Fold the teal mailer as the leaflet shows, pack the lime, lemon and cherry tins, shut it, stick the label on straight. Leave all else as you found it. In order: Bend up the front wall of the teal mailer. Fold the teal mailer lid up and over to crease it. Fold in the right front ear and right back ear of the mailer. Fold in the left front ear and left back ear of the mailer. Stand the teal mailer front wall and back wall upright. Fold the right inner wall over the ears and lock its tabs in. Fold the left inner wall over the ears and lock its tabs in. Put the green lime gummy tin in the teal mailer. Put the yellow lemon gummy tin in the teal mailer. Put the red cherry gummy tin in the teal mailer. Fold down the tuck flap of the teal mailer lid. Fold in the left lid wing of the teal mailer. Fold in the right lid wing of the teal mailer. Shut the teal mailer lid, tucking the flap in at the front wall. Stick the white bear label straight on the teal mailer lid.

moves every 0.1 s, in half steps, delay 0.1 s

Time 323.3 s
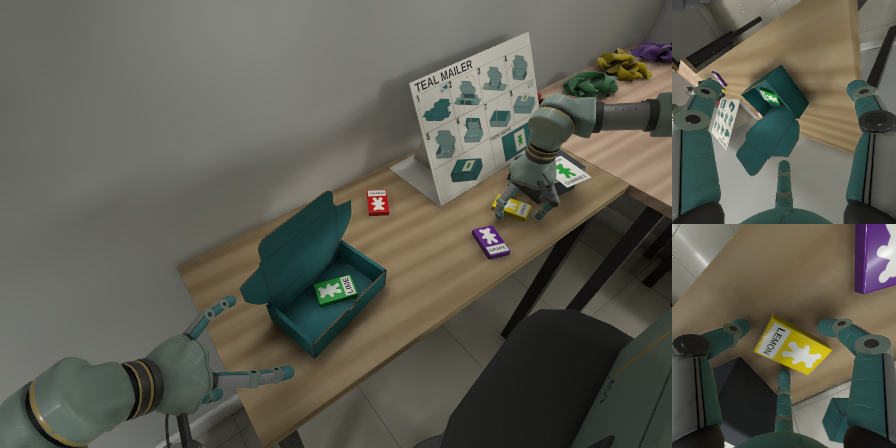C548 R603670413500600499416500555085t500449647i544526646m457525647e664594382 L460640311547571552442570457142t500582646i571459647m429459647e445600211

Rt500509500i493496500m507496500
Rt500512500i490494500m510494500
Rt500512500i490494500m510494500
Rt500512500i490494500m511494500
Rt500512500i490494500m511494500
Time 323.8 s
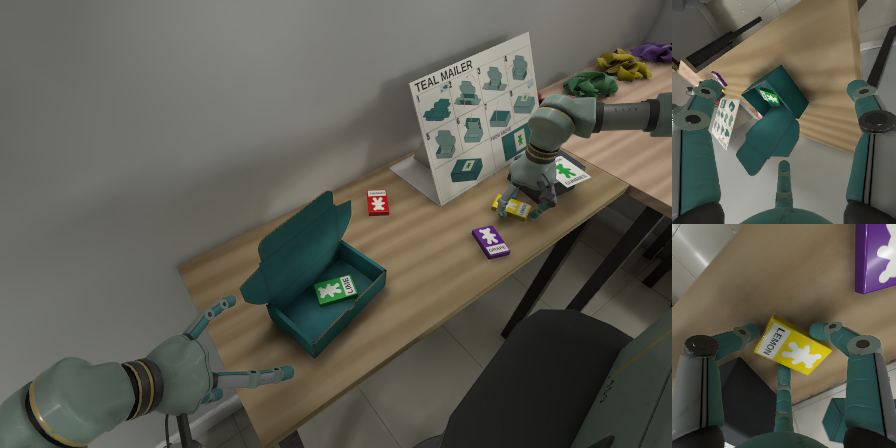C548 R603670413500600499416500555062t500462647i535520647m466520647e664594382 L460640311547571552442570457142t500582646i571459647m429459647e445600211

Rt500512500i490494500m511493500
Rt500502499i495498499m505497498
Rt500505497i488494496m512494495
Rt500510495i482491493m518491492
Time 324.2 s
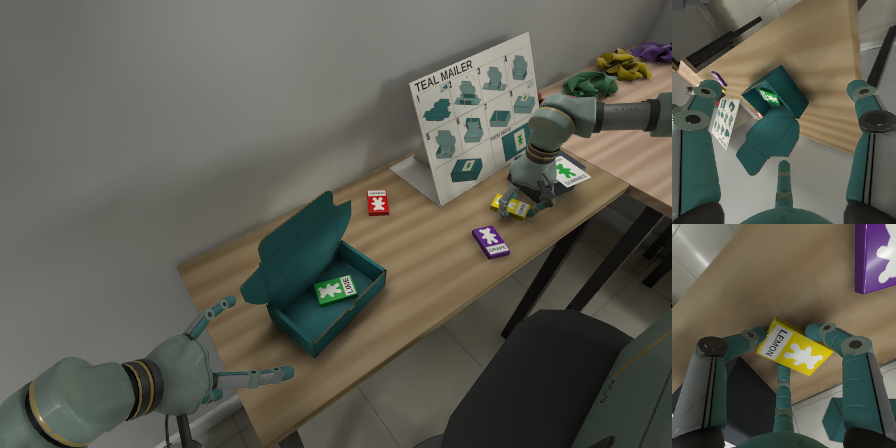C548 R603670413500600499416500555053t500468647i532518648m470517648e664594382 L460640311547571552442570457142t500582646i571459647m429459647e445600211

Rt500511496
R500484497i482492493
R500458497m518493493
R495432494501498499500i482493493
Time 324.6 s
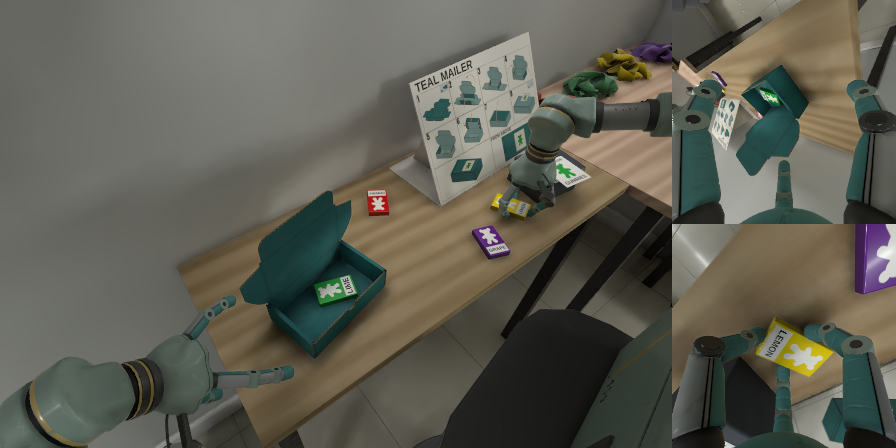C548 R603669413500600499416500555050t500469646i531516647m470516647e664594382 L460640311547571552442570457142t500582646i571459647m429459647e445600211

R482414490503494500500i482493494
R453418479501484499500e471476519 Le497500506
R413436463500472500500
R383456451500460500500
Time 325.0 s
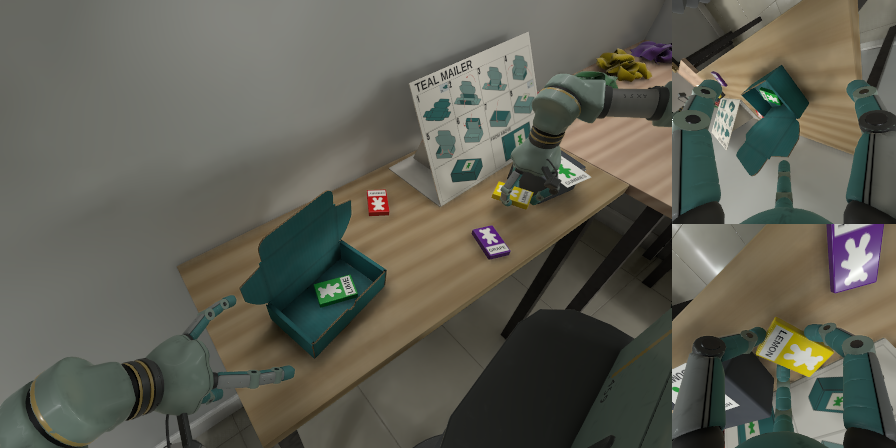C548 R600659412500600500415500552050t500469646i531517646m471516646e664592382 L460640311547571552442570457142t500582646i571459647m429459647e445600211

R363470442501454499500
R356476440501452499500m519494494
R353478438503450500500
R353478438501450501500
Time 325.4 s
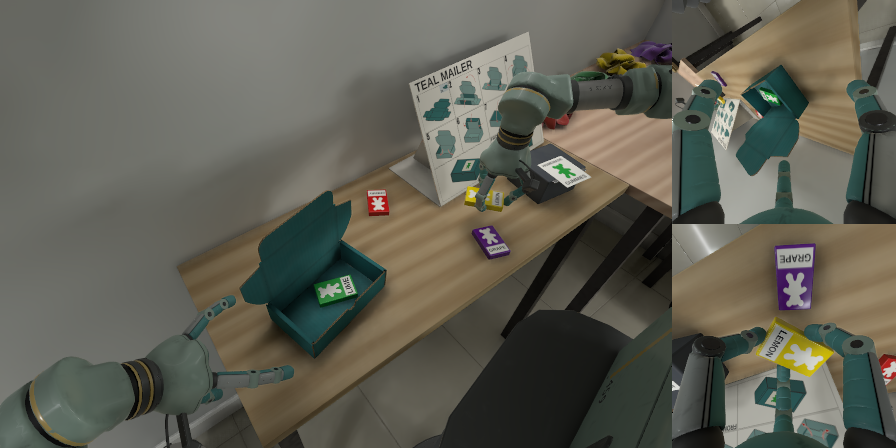C548 R578653403501600501404500529050t500469646i531517646m471516646e650587390 L460640311547571552443570457142t500582646i571459647m429459647e445600211

R355478436501450501500i481494494e355472538
R356480438501450501500
R355480439501450501500
R355480439501448501500
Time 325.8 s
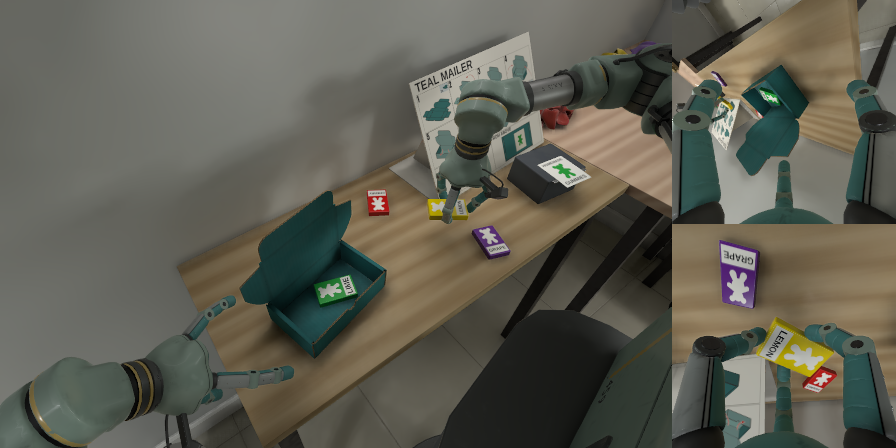C548 R558650395500600502400500506050t500469646i531517646m471517647e628583396 L460640311547571552442570457142t500582646i571459647m429459647e445600211

R355480436501446501500
R359482429501438501500
R364486422503426500500t500509497i481494494m520494493
R374492416503412500500
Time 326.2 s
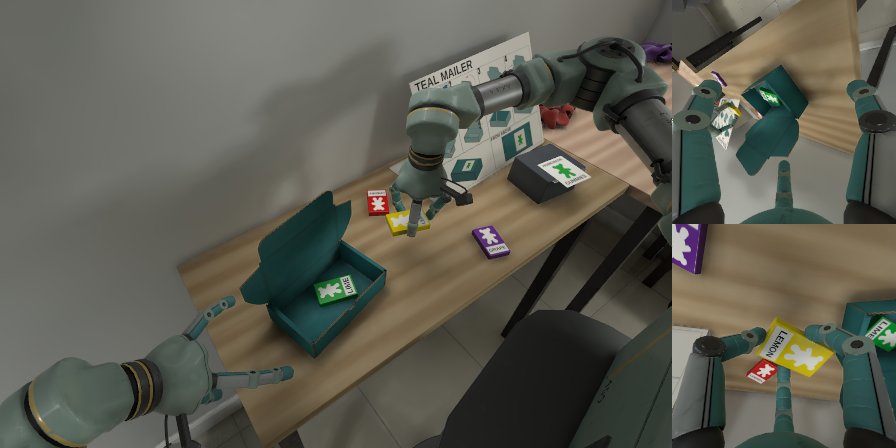C548 R533647384500600502404500473050t500469646i531517646m471517647e605580397 L460640311547571552443570457142t500582646i571459647m429459647e445600211

R385496413503402500500
R395498409503394500500m519495494
R401500409503392500500
R402502411503394500500
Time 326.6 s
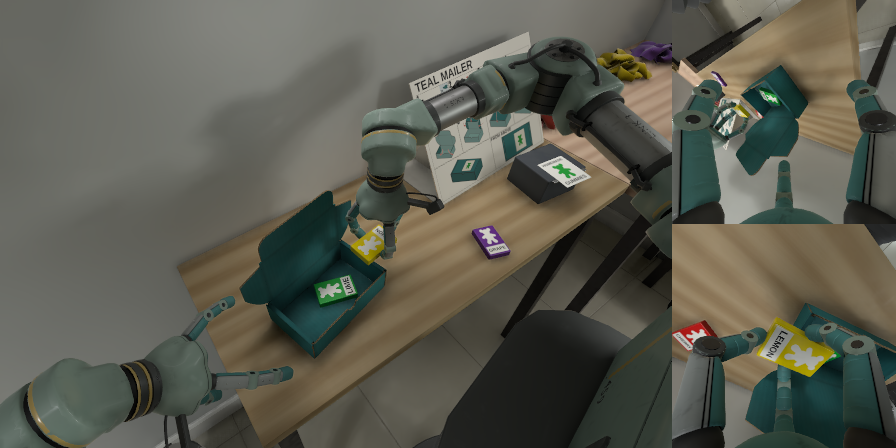C548 R516647373499600503425501434050t500470646i531518646m471517647e583578393 L460640311547571552443570457142t500582646i571459647m429459647e445600211

R402508416503404500500
R405516428501424501500
R411526446501452501500t500507498i481494494m519494493
R432526465
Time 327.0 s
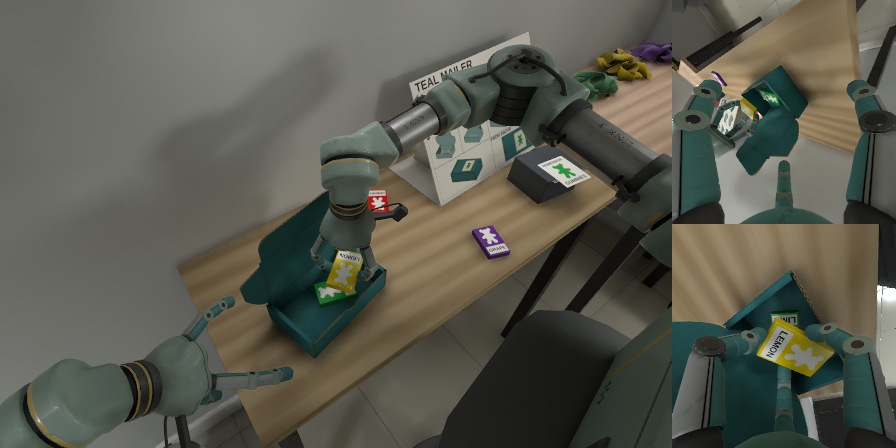C548 R498649358497600504473503404050t500470646i531518646m471517647e566577385 L460640311547571552443570457142t500582646i571459647m429459647e445600211

R458518482
hold
hold
R503498500
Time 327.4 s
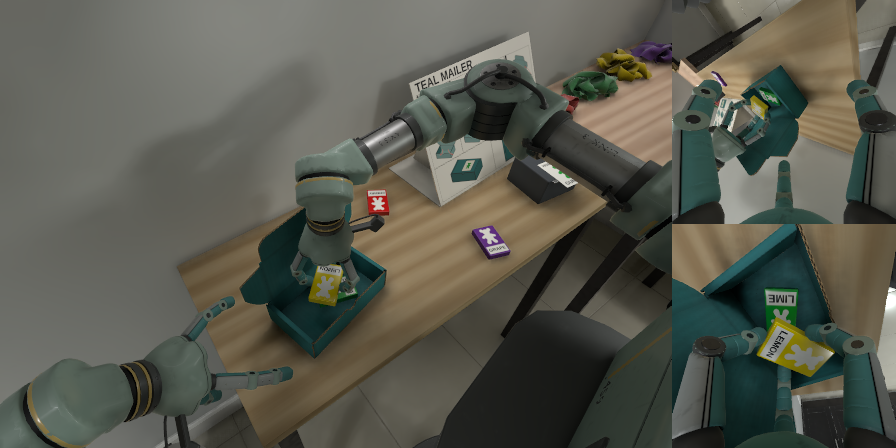C548 R491652355497600504479503402051t500470646i531518646m471517646e557580380 L460640311547571552443570457142t500582646i571459647m429459647e445600211

hold
Ri480495493m520495493
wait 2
Rt500506498m519495493
hold
R507496502
Ri480495494
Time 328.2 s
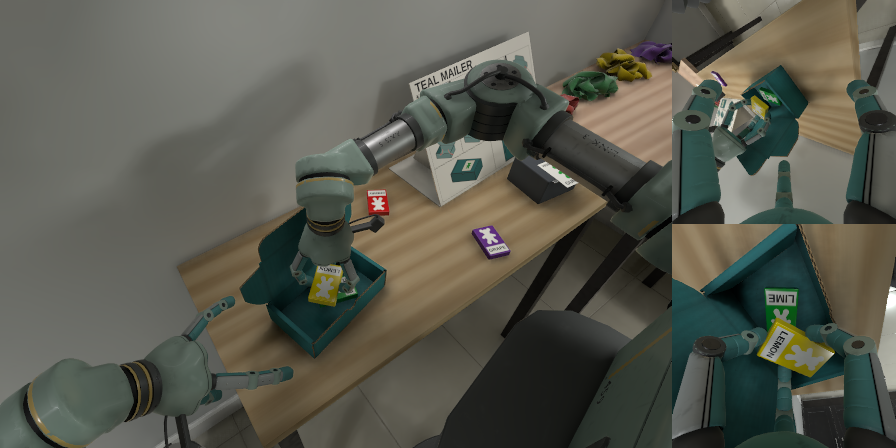C548 R491652355497600504479503402051t500470645i531518646m471518646e557580380 L460640311547571552443570457142t500582646i571459647m429459647e445600211

hold
hold
R503498500
Rt500505499
hold
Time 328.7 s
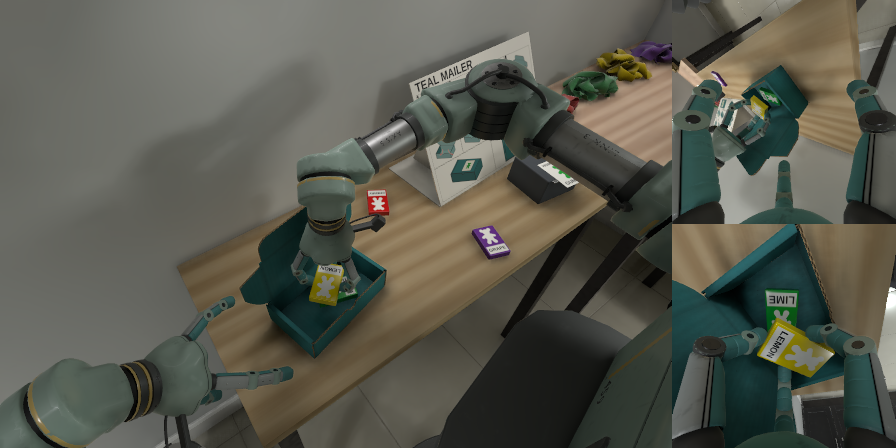C548 R491652355497600504479503402051t500470645i531519646m471518646e558580380 L460640311547571552443570457142t500582646i571459647m429459647e445600211

R503500500
R501516501m520495493
R498536504e492522497
R497554506
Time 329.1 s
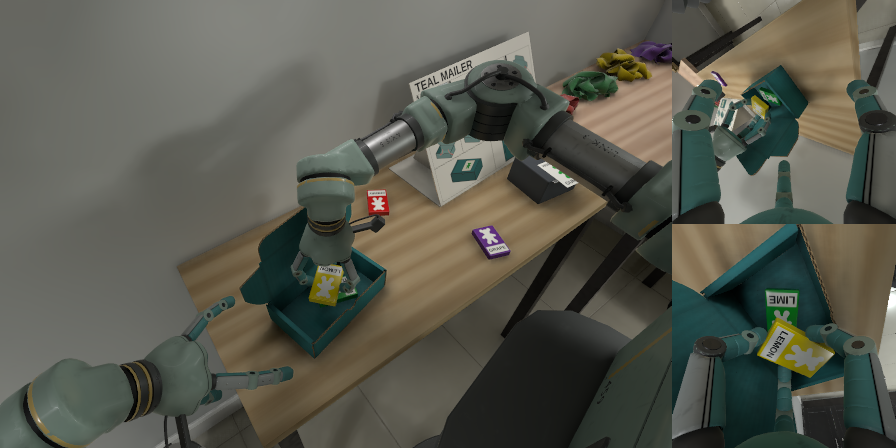C548 R491653355497600504479503402051t500470646i531519646m471518646e557580380 L460640311547571552443570457142t500582646i571459647m429459647e445600211

R496558507
R497554506
R500542503
R501524501m520496493
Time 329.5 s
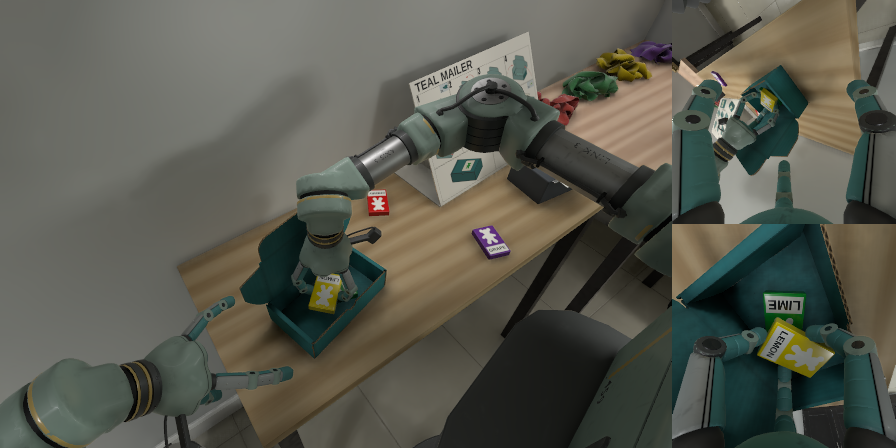C548 R490662357497600504479503402051t500470646i531519646m471518646e556585380 L460640311547571552443570457142t500582646i571459647m429459647e445600211

hold
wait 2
R503498500t500503499i485495496m515495496
Rt500501500i495499499m505499499
Rt500499500i501500500m499500500
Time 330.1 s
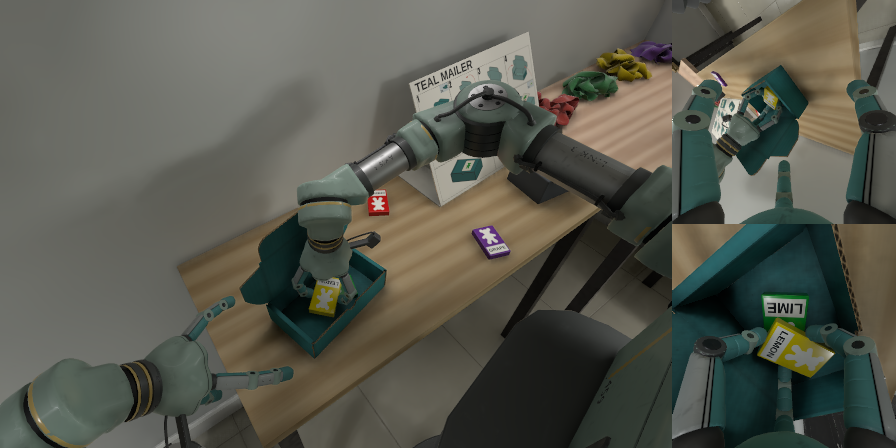C548 R490665357497600504479503402051t500470646i531519646m471518646e556587380 L460640311547571552443570457142t500582646i571459647m429459647e445600211

Rt500498500i502501500m498501500
Rt500497500i502502500m498502500
Rt500496500i503502500m497502500
Rt500490500i506504500m494504500
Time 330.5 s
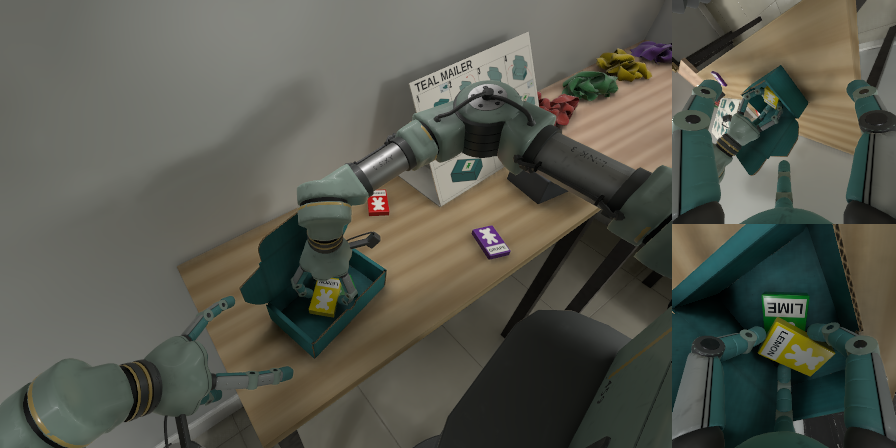C548 R490665357497600504479503402056t500467646i533520646m468519647e556588380 L460640311547571552443570457142t500582646i571459647m429459647e445600211

Ri504502500m495502500
Rt500494500
hold
R503496497
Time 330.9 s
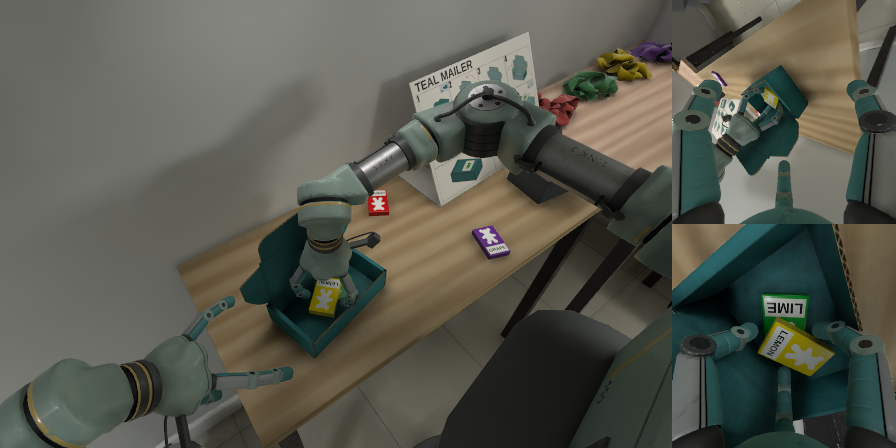C548 R490665357497600504479503402070t500458646i538522646m463522647e556588380 L460640311547571552443570457142t500582646i571459647m429459647e445600211

R497490491t500499500
R492480486
R486472480
R485466478
R494458479
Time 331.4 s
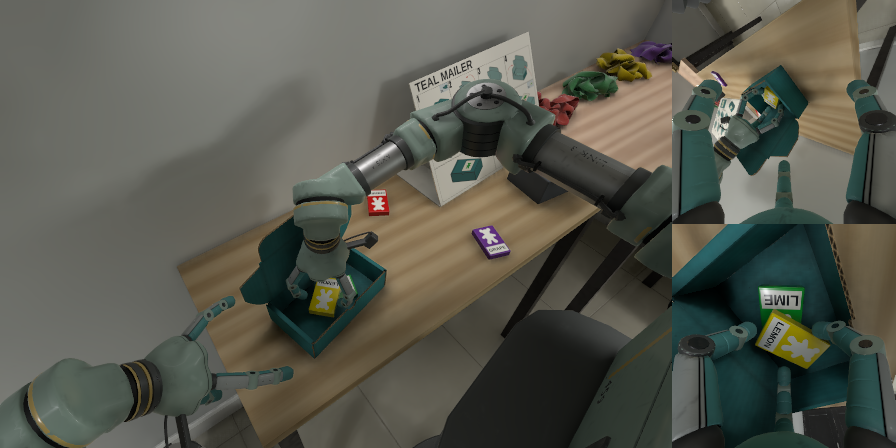C548 R488662355497600504479503402071t500457646i538522646m463522647e554586379 L460640311547571552443570457142t500582646i571459647m429459647e445600211

R502446482
R512438486
R520436495500498500500
R549448523500482500500
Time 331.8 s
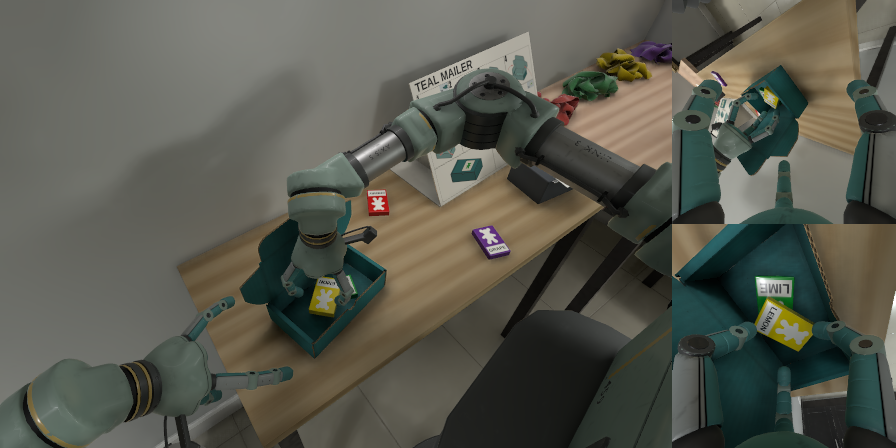C548 R488656352496600504479503402071t500457646i538522646m463522647e553582377 L460640311547571552443570457142t500582646i571459647m429459647e445600211

R579464555499464499500
R607478581499448499500
R620484596500440497500
R624488597500438497500
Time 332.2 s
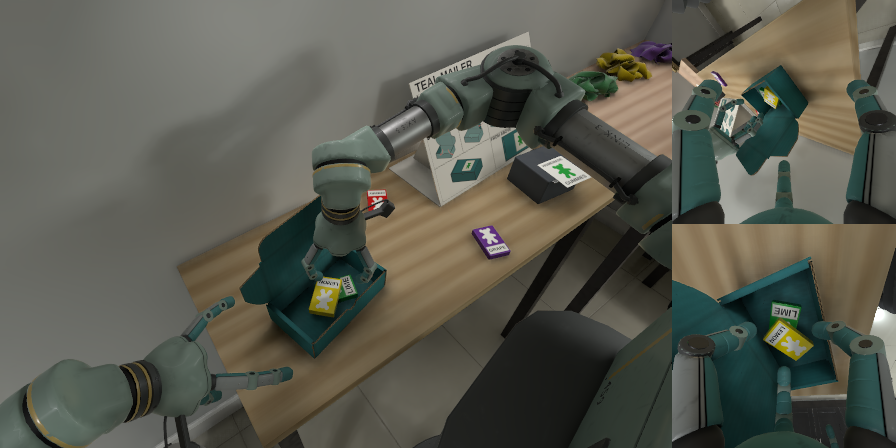C548 R499649360496600503497503400071t500457646i538522646m463522647e563576383 L460640311548571552443570457142t500582646i571459647m429459647e445600211

R623486598500438497500
R616490602499436496500
R603492612499432496500
R578500627499428496500
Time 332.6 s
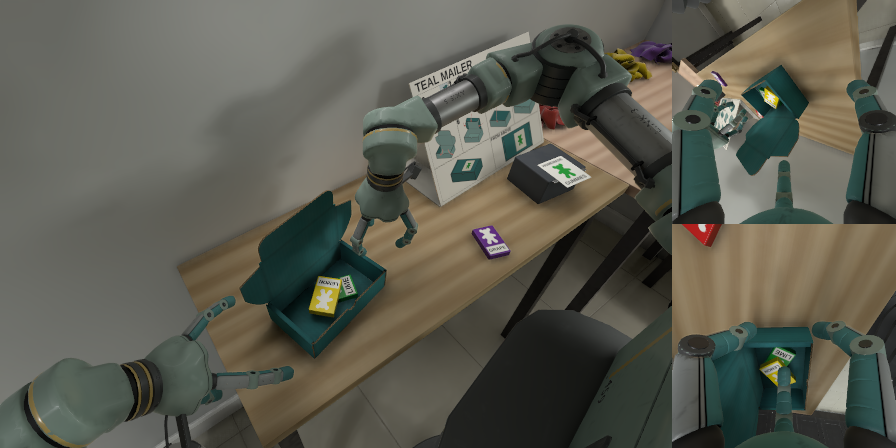C548 R517648375497600502530502405071t500457646i538522646m463522647e584574392 L460640311547571552443570457142t500582646i571459647m429459647e445600211

R548506639500426497500
R517512649502426496500
R494518651502428496500
R480520651502428496500
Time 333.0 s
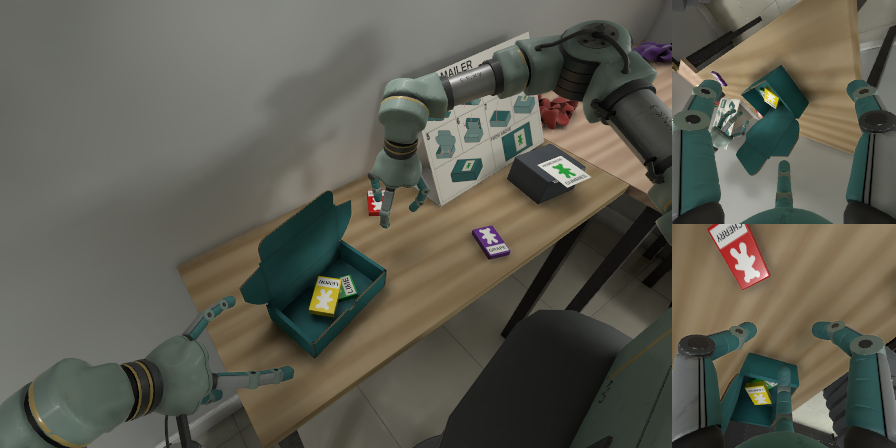C548 R525649397498600500564501423071t500457646i538522646m463522647e595574395 L460640311547571552443570457142t500582646i571459647m429459647e445600211

R475520642500432497500
R481512603501450499500
R490506559
hold
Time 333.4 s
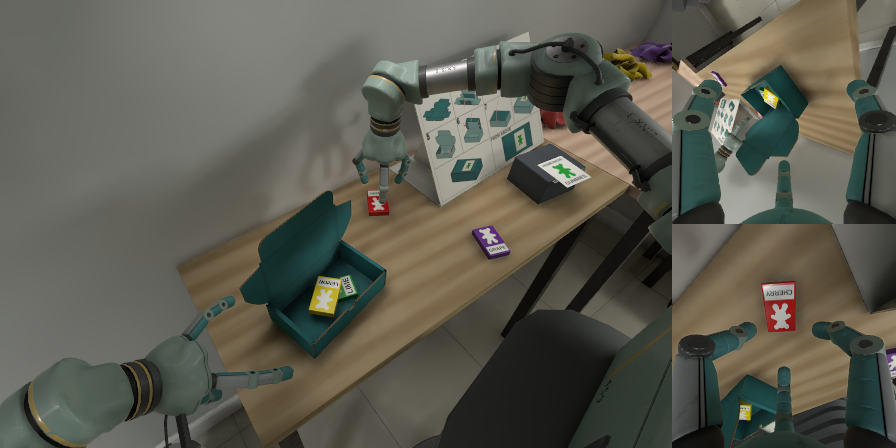C548 R521652416501600499584499446071t500457646i538522646m463522647e587577394 L460640311547571552443570457142t500582646i571459647m429459647e445600211

R501498504501496501500
hold
hold
hold
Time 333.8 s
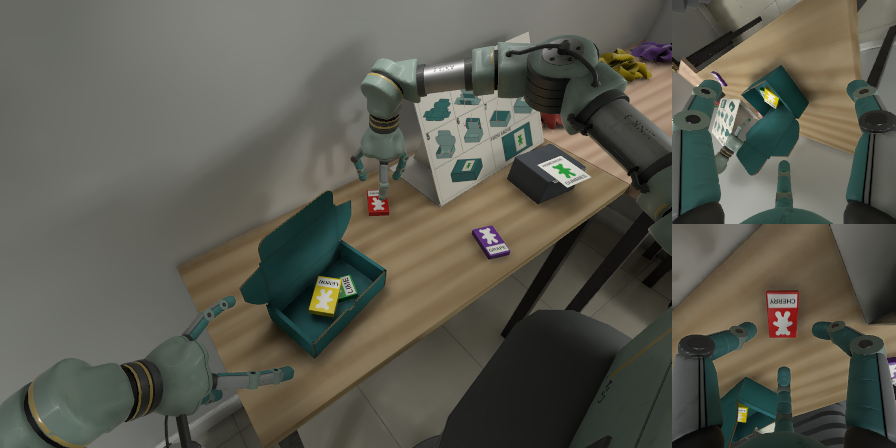C548 R521652419500600500587500451071t500457646i538522646m463522647e585578394 L460640311547571552443570457142t500582646i571459647m429459647e445600211

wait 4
R501522499500498500500t500492500i506503500m493504500
R500546497500496500500
R500570497
R502574496500496500500
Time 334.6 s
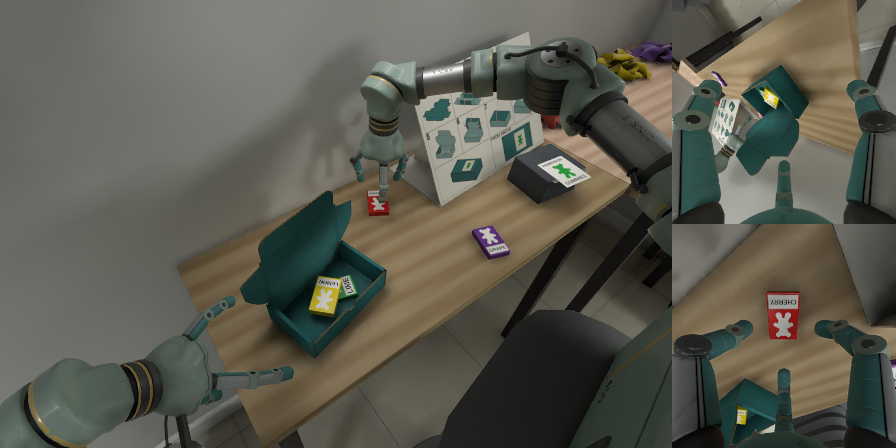C548 R520653419500600500587500451078t500453646i541524647m459524647e585580394 L460640311547571552443570457142t500582646i571459647m429459647e445600211

R503568497
R504556499
R504540499
R503526500
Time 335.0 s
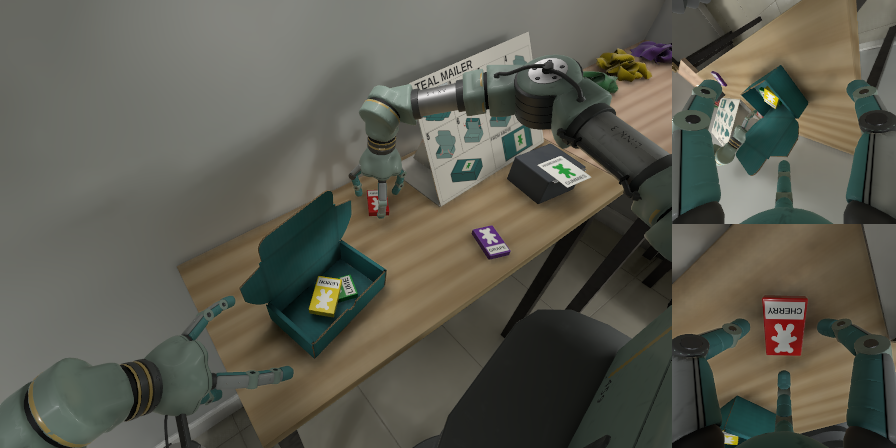C548 R520666419500600500588500453085t500449646i543525646m456525647e584586394 L460640311547571552443570457142t500582646i571459647m429459647e445600211

R501514499
hold
hold
hold
